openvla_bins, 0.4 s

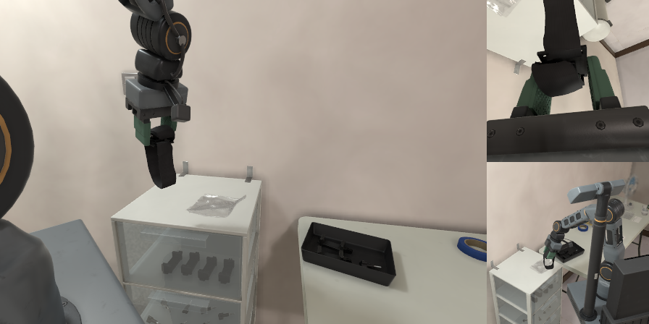R -177 -57 495, -25 81 54, -67 26 -70, 43. Camera 429, 2 -96 -28

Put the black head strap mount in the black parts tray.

214 141 110 138 185 146 89
